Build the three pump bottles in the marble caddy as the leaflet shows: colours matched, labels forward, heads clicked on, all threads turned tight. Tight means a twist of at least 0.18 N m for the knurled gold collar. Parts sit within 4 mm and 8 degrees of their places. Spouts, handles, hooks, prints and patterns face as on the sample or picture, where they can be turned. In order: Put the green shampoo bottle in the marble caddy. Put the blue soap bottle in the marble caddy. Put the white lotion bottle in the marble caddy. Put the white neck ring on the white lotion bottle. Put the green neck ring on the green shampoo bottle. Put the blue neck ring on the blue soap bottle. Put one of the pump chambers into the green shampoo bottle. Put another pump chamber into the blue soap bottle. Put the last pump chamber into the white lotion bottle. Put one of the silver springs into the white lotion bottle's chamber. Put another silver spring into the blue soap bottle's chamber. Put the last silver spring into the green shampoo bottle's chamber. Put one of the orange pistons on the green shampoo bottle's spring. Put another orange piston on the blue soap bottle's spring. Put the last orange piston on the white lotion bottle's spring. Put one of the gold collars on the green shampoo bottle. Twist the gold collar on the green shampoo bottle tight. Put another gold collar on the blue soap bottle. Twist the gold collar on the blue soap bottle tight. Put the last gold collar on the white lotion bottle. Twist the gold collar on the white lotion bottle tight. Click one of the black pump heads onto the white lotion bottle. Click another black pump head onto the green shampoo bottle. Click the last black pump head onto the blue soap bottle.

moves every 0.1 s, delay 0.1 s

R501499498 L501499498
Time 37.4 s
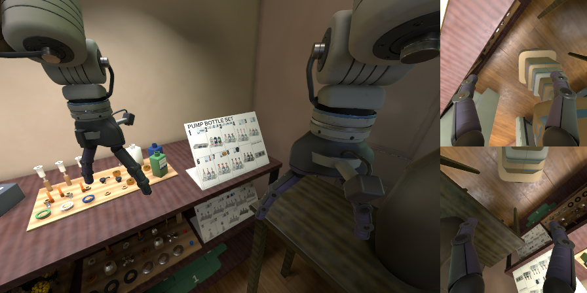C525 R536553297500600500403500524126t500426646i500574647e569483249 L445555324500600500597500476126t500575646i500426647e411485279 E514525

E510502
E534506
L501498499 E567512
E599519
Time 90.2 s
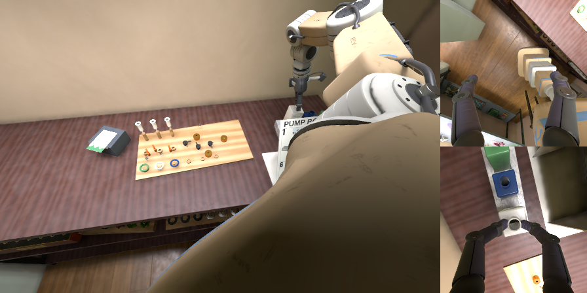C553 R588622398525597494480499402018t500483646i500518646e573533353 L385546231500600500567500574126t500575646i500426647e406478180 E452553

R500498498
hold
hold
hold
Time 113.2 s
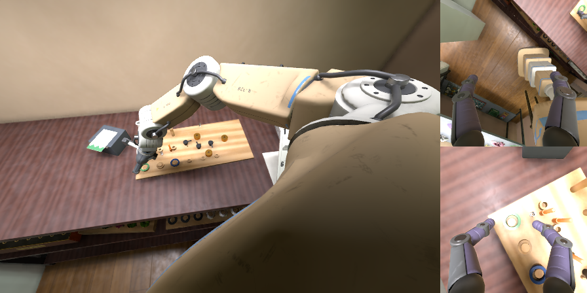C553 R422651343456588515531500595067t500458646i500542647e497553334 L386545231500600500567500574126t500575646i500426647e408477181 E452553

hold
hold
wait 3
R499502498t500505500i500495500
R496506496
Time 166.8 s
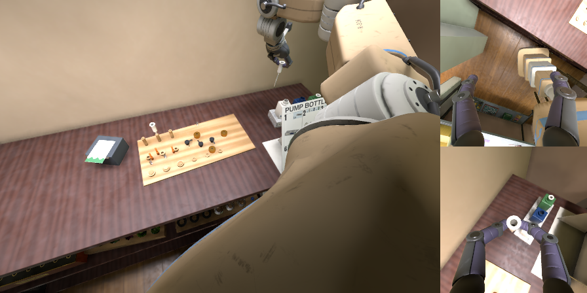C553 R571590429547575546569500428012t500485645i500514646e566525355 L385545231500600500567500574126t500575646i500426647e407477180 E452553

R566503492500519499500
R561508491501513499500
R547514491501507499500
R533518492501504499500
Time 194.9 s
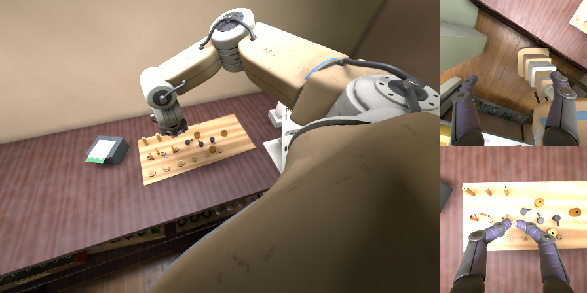C553 R461625364486588545596501527006t500489645i500511646e513536350 L386546231500600500567500574126t500575646i500426647e408477181 E452553

R562490527500522499500e532485512
R561492527500521499500e532486510
R561492528500521499500e536490509
R560492527500521499500e537494507
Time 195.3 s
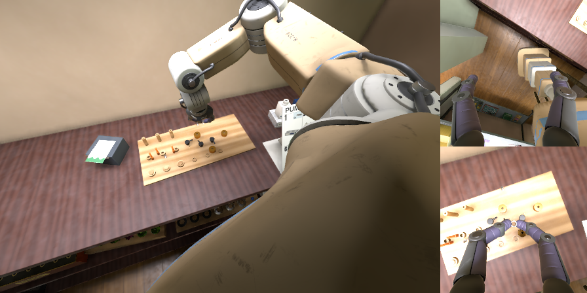C553 R487621377501588547600501496006t500489645i500511646e528529355 L386545231500600500567500574126t500575646i500426647e408477181 E452553

R560492527500521499500
R560492527500521499500
R559491527500520500500
R560491527500520500500
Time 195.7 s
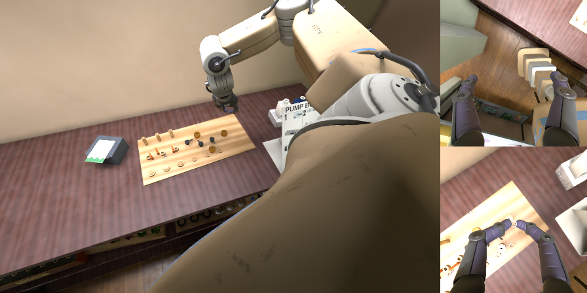C553 R513618389516588544594500465006t500489645i500511646e546527358 L386545231500600500567500574126t500575646i500426647e408477181 E452553

R561492527500521499500
R560491527500521499500
R560491527501520499500
R559491527501520499500
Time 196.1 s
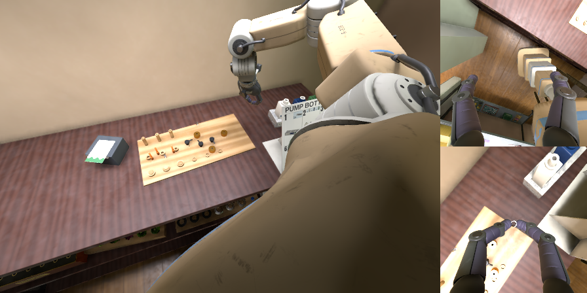C553 R540615400528589536579500439006t500489645i500511646e562528356 L385545232500600500567500574126t500575646i500426647e407477181 E452553

R559492527501520499500
R560493527501519500500
R556497526501515500500
R553501525501511499500
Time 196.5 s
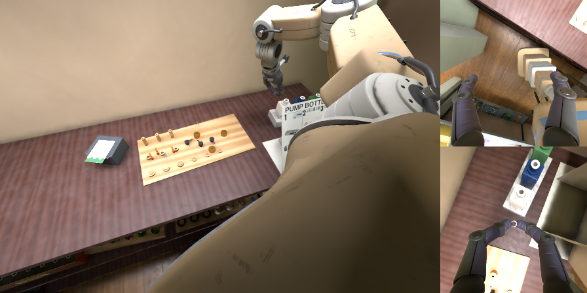C553 R566613412538589526557500418006t500489645i500511646e568529355 L385545232500600500567500574126t500575646i500426647e407477181 E452553

R541509519501506499500
R527515513502503499500
R514515507
R505512501e492517502
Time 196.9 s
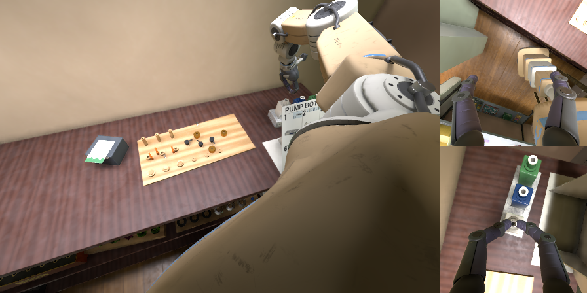C553 R585617421541589521547500412006t500489645i500511646e562535356 L385545231500600500567500574126t500575646i500426647e407477180 E452553

R500505498e496511501
Re498505501
hold
hold
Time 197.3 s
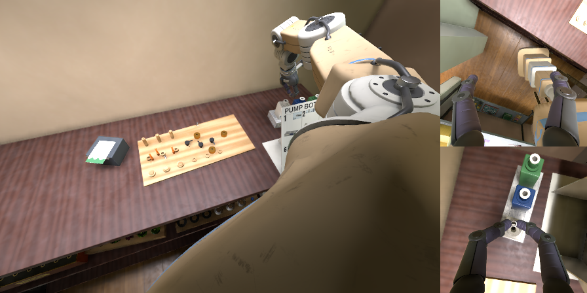C553 R586622422542588522547500412006t500489645i500511646e561540356 L385546231500600500567500574126t500575646i500426647e407478180 E452553

hold
hold
R499498497
R498497496
R498497496
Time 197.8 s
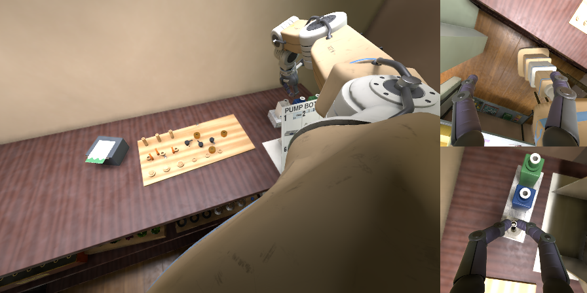C553 R586621422541588522547500412006t500489645i500511646e561540356 L385546231500600500567500574126t500575646i500426647e407477180 E452553

hold
R499498497
hold
hold
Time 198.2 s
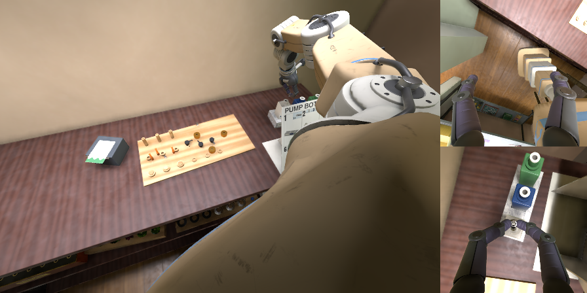C553 R585621421542588522547500412006t500489645i500511646e562540356 L385546231500600500567500574126t500575646i500426647e407477180 E452553

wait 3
R498501496
R496504495
R496505495
R496506496
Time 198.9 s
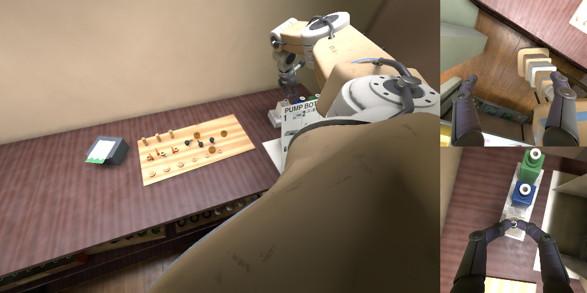C553 R584623420541588522547500412006t500489645i500511646e563540356 L385546231500600500567500574126t500575646i500426647e407477180 E452553

R497506496
R498506497
R500505498
R500504498
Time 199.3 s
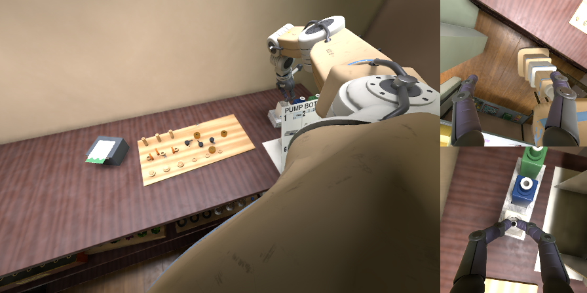C553 R583626420542588522547500412006t500489645i500511646e562542356 L385546231500600500567500574126t500575646i500426647e407477180 E452553

hold
hold
R500497498500500500500
hold
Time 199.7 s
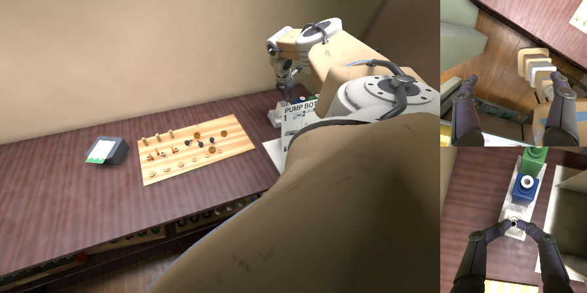C553 R583628420541588522547500412006t500489645i500511646e561543356 L385546231500600500567500574126t500575646i500426647e407477180 E452553

hold
Rt500507497i500490496
Rt500502499i500497499
Rt500499500i500501500
Rt500497500i500503500
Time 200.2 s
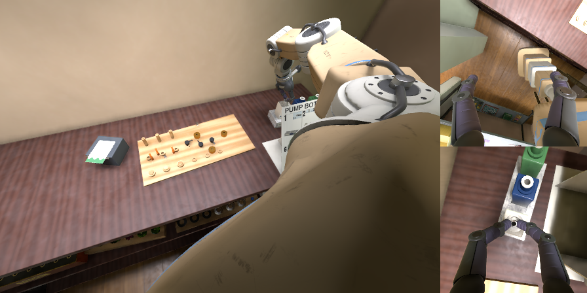C553 R583628420542588522547500412007t500488645i500512647e561543356 L385546231500600500567500574126t500575646i500426647e407477180 E452553

Rt500497500i500503500
hold
Rt500498500i500502500
hold
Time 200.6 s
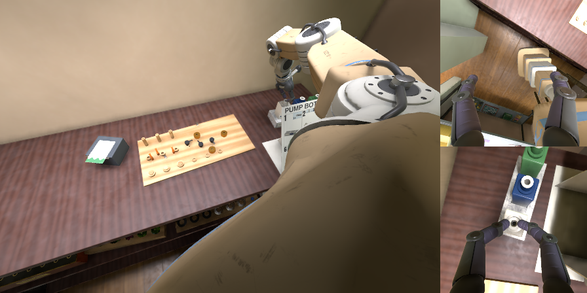C553 R583628420541588522547500412013t500485646i500515647e561543356 L385546231500600500567500574126t500575646i500426647e407477180 E452553

hold
Rt500499500i500501500
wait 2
R499490497t500489500i500511500
R496481495
R481477488500499500500
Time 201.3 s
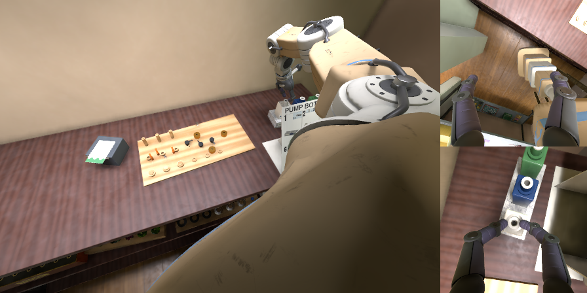C553 R583625420542588522547500412025t500478646i500520647e561542356 L385546231500600500567500574126t500575646i500426647e407477180 E452553

R464479481500497500500
R450485475500492500500
R443494472499487500500
R438500471499483500500e487493503 Le500501503
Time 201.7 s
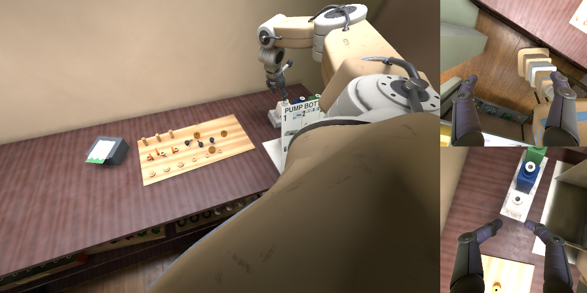C553 R566618412539588526554501416037t500473646i500527647e566536355 L385546231500600500567500574126t500575646i500426647e407477180 E452553

R437503470500481500500e480492504
R438504469499481500500e475494504
R438505469499480500500e469494504
R438505469499480500500e464496504
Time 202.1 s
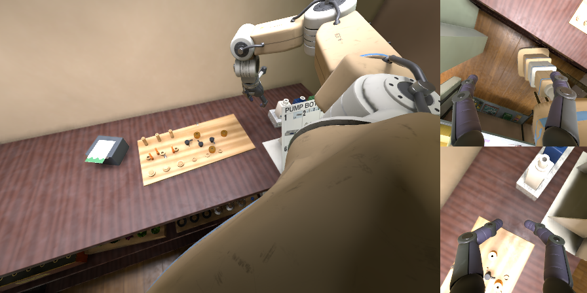C553 R539619401531588536576500434037t500472646i500527647e560532357 L385545232500600500567500574126t500575646i500426647e407477181 E452553

R438505469499480500500e460497502
R439505470499480500500e458499500
R439504470499480501500e455495497
R440504471499480501500e454496494
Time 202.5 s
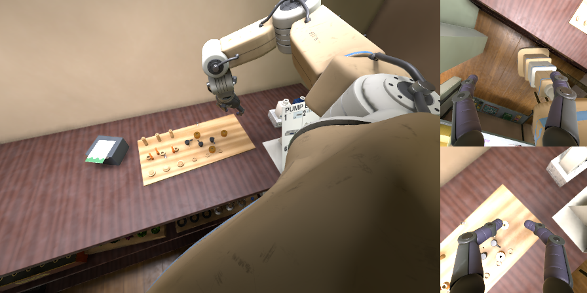C553 R511622389519588543592500461037t500472646i500527647e544531358 L386545232500600500567500574126t500575646i500426647e407477181 E452553

R440504471500480500500
R441504471500480500500
R441504472500480501500
R440507472500480501500
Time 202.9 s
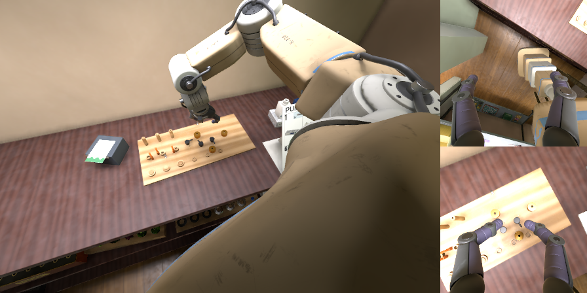C553 R485624377505588547599499490038t500472646i500527647e524531354 L386545231500600500567500574126t500575646i500426647e408477181 E452553

R440509472500480501500
R441513472500480500500
R444517474500481500500
R447525475500483501500
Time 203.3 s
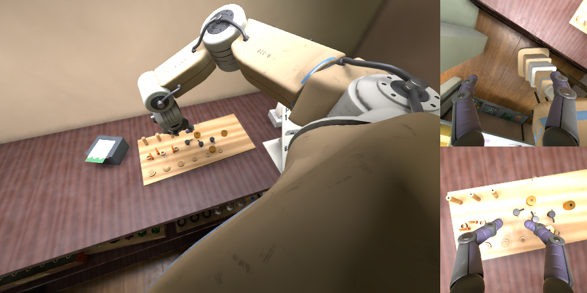C553 R458630365492588546598499519038t500472646i500527647e507535346 L386545231500600500567500574126t500575646i500426647e408477181 E452553

R455531479500486501500
R469533486500491501500
R483531492500496502500
R494524497
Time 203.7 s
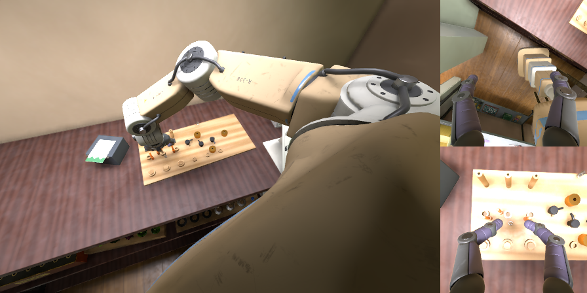C553 R440644357484588544593499536038t500472646i500527647e494546334 L386545231500600500567500574126t500575646i500426647e408477181 E452553

R500515500
R503507501
hold
hold
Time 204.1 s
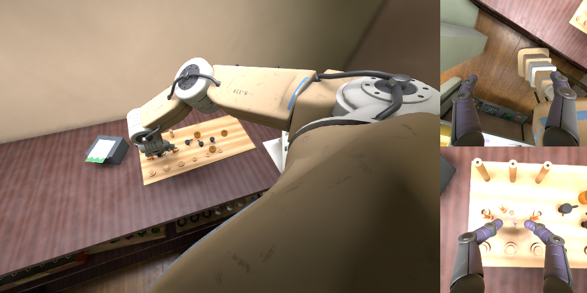C553 R439650357483588544593500536038t500472646i500527647e492552330 L386545231500600500567500574126t500575646i500426647e408477181 E452553

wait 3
R502499501
R503500502
hold
R503499500
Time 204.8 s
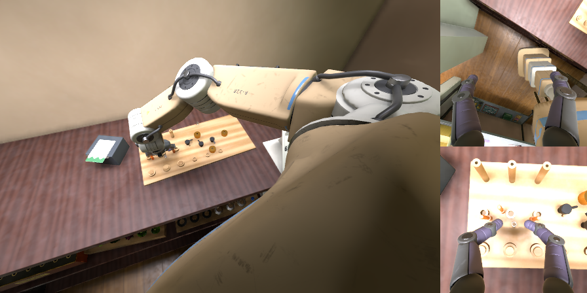C553 R439650357483588544593500536038t500472646i500527647e493552331 L386545231500600500567500574126t500575646i500426647e408477181 E452553

hold
R502498500
hold
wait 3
R501503499t500509501i500495500
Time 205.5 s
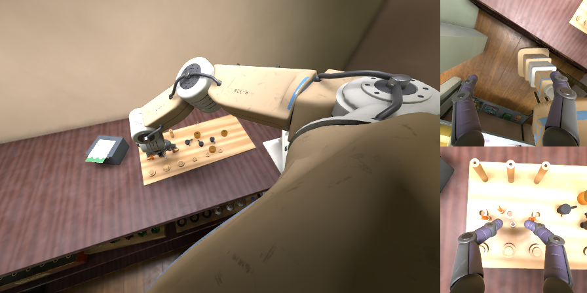C553 R439650357483588544593500536038t500472646i500527647e493552331 L386545231500600500567500574126t500575646i500426647e408477181 E452553

R501508498
R501512498t500504500i500495500
R501513498500499500500t500503500i500495500e501516493
R502510499i500495500e502515495
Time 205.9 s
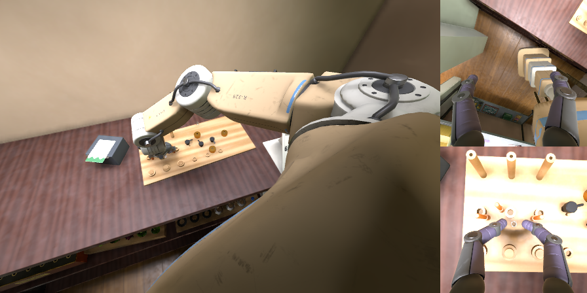C553 R439655357483588544593500536026t500480646i500522647e493555329 L386545231500600500567500574126t500575646i500426647e408477181 E452553

R503507500t500505499i500496499
Rt500501500i500497500
Ri500499500
hold
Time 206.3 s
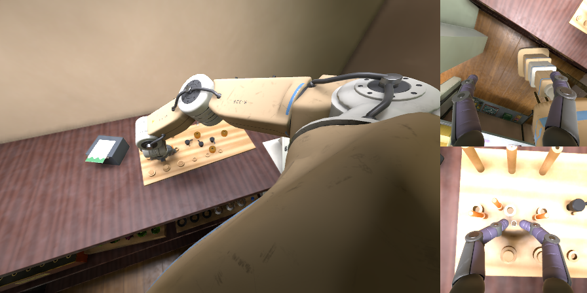C553 R439658357483588544593500537018t500482646i500518646e493559328 L386545231500600500567500574126t500575646i500426647e408477181 E452553

hold
Rt500505500i500495500
hold
Rt500506500i500495500
Rt500506500i500495500
Rt500506500i500495500
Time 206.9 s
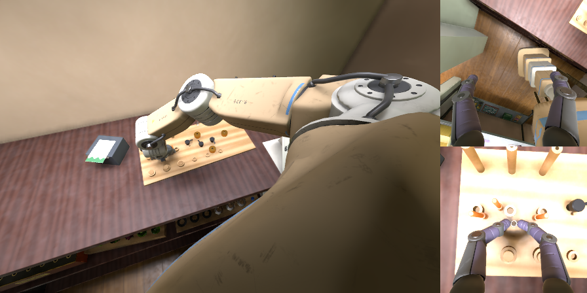C553 R439658357483588544593500537010t500487646i500514647e493559328 L386545231500600500567500574126t500575646i500426647e408477181 E452553

Rt500502498i500496498
Rt500505497i500490496
Rt500508495i500485493
Rt500510496
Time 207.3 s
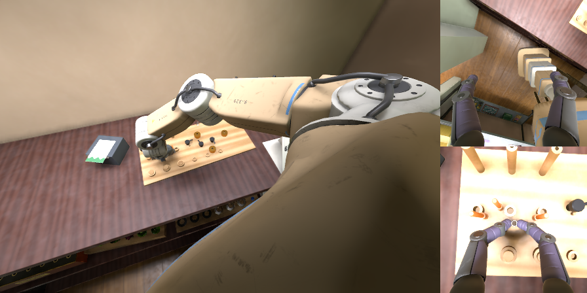C553 R439658357483588544593500537007t500488646i500512647e493559328 L386545231500600500567500574126t500575646i500426647e408477181 E452553

Ri500486494
hold
hold
R501490500
R501481500
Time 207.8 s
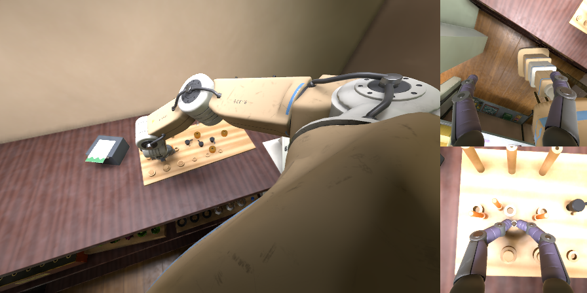C553 R439658357483588544593500537006t500489646i500512646e493559328 L386545231500600500567500574126t500575646i500426647e408477181 E452553

R502470499
R502463499
R502467500
R502476500
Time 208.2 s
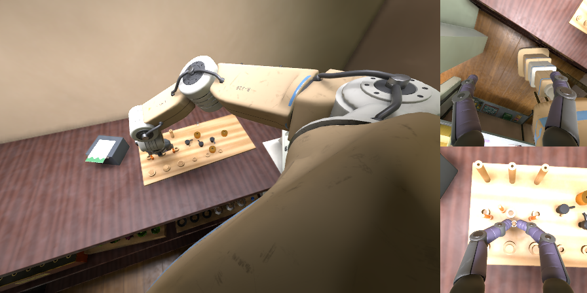C553 R439646357482588544593500537006t500489646i500512646e495551333 L386545231500600500567500574126t500575646i500426647e408477181 E452553

R501487500
hold
hold
hold
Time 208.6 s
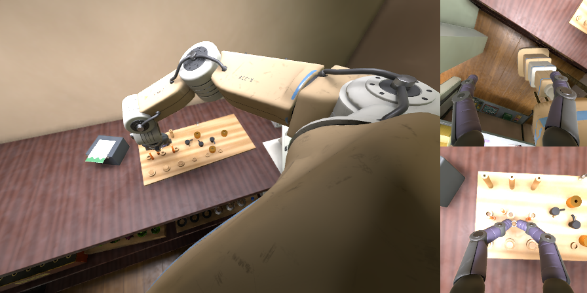C553 R439640357483588544593500537006t500489646i500512646e495547335 L386545231500600500567500574126t500575646i500426647e408477181 E452553

R502498499 B500499500
B496492500
B490481500
B483469500
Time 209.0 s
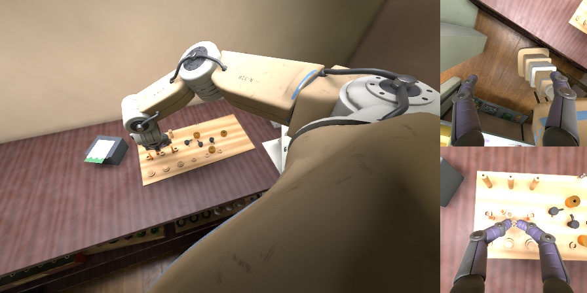C553 R440640357483588544593500537006t500489646i500512646e496546335 L386546232501600500567499574126t500575646i500426647e408477181 E452553

B480462500
B480462500
B483468500
B489479500
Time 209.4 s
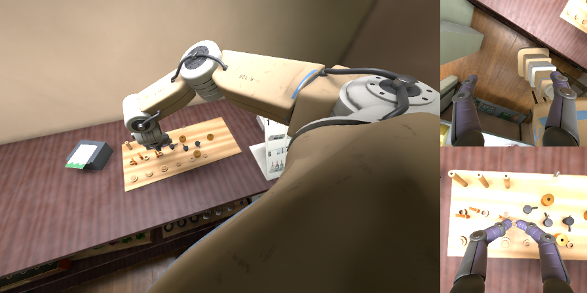C553 R439640357482588543593501537006t500489646i500512646e492546334 L386545231500600500567500574126t500575646i500426647e405477180 E452553

hold
hold
hold
hold
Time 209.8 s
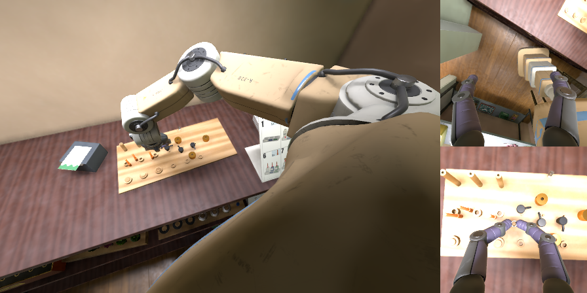C553 R439640357483588544593500537006t500489646i500512646e495547334 L385546231501600500567500574126t500575646i500426647e408477181 E452553

hold
hold
hold
hold
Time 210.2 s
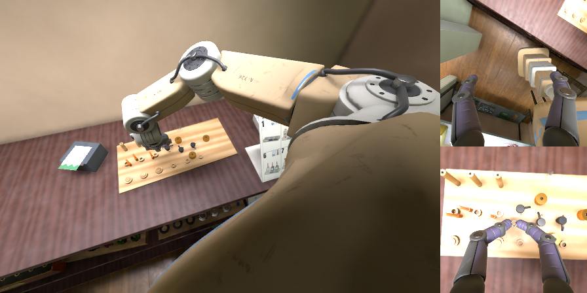C553 R439640357483588544593500537006t500489646i500512646e495546335 L386545231500600500567500574126t500575646i500426647e408477181 E452553

hold
hold
R503490500
R506480502
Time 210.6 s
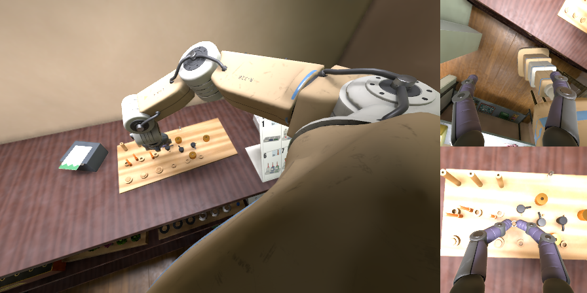C553 R439640357483588544593500537006t500489646i500512646e495546335 L386545231500600500567500574126t500575646i500426647e408477181 E452553

R516470506500502500500
R529465511500505500500
R543467517500509500500
R554472523500514499500
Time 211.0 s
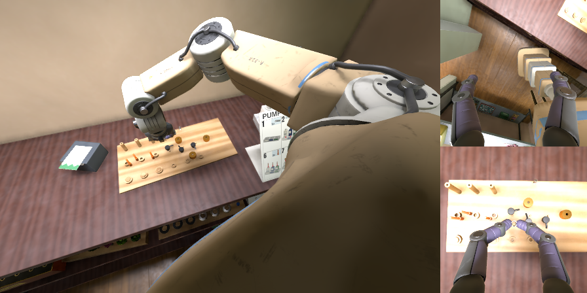C553 R448627360484588545595501533006t500489646i500512646e501539341 L386545231500600500567500574126t500575646i500426647e408477181 E452553

R560478525500518499500e532478519
R561485525499519500500e531476516
R563489526499520500500e532479514
R563492526500521499500
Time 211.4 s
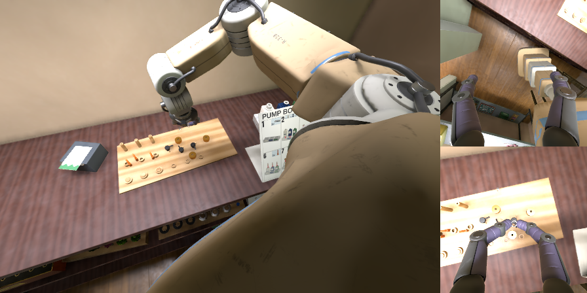C553 R473619371495588547600501508006t500489646i500512646e516528351 L386545231500600500567500574126t500575646i500426647e408477181 E452553

R562493526500521499500
R562494526500520499500
R562494526500520499500
R562494525500520499500
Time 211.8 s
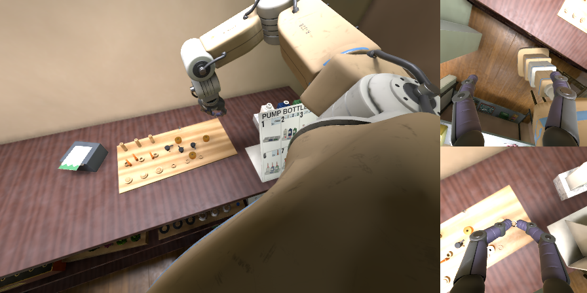C553 R500617382510588546597501477006t500489646i500512646e534525356 L386545231500600500567500574126t500575646i500426647e407477181 E452553

R561494525500520499500
R561494525500520499500
R561493526500520500500
R561493525501520500500i500485493e532501496
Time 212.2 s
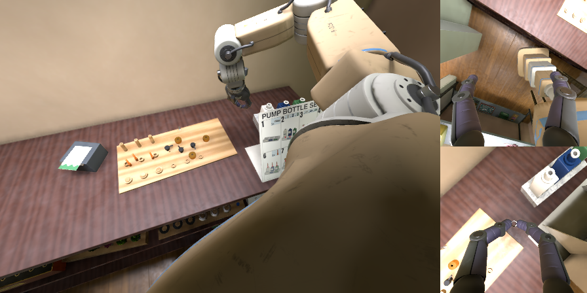C553 R527615394523589540586500449006t500489646i500512646e552526357 L386545231500600500567500574126t500575646i500426647e407477181 E452553

R562494525501520499500e527501495
R561494525501520499500e521506496
R560494526501520499500
R560494526501519499500
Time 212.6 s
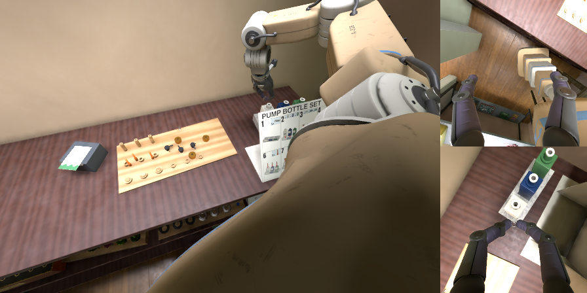C553 R554613405535589531567500426005t500489646i500512646e566527355 L385545232500600500567500574126t500575646i500426647e407477181 E452553

R558498524501516499500
R555503523501512500500
R544509519501508500500
R530514513501503499500
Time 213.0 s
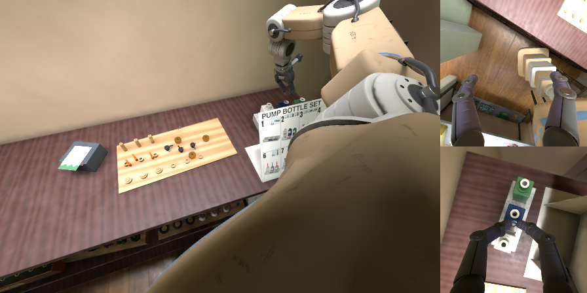C553 R579614415540589522548500412005t500489646i500512646e569530354 L385545231500600500567500574126t500575646i500426647e407477181 E452553

R515515507
R504511501e495512502
R500505499501500500500e498510500
R500501498e498504500
